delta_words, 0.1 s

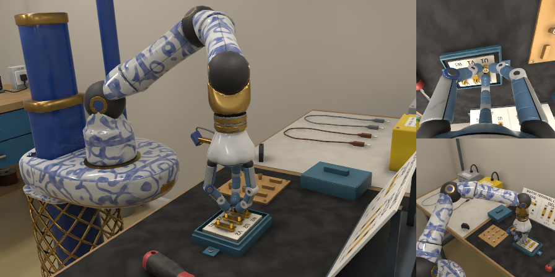R 31 353 688, 0 100 0, 96 0 29, 15, tips 0 -15 146, 13 8 147, -13 8 147. Base. Camera 402, -2 31 95, 100 5 0

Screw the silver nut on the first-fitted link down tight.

R right 0 ccw 28 open 1i500500500m500500500 B500500500
